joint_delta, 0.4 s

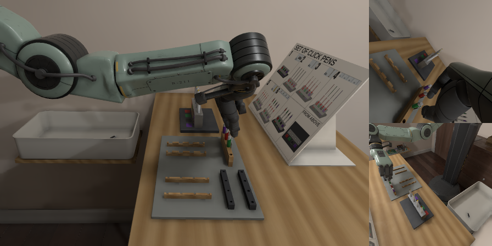R joints 13 53 47 45 -93 -100, 803 -5 921, 28 10 -95, 2 99 11, 9, tips 19 37 148, 21 76 150, 8 53 89, -14 48 80. Torso joints 604. Camera 544 -578 1225, 20 88 -43, 98 -21 3

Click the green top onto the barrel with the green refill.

R499500474498516479501t500500500i500501500m500500500r500500500
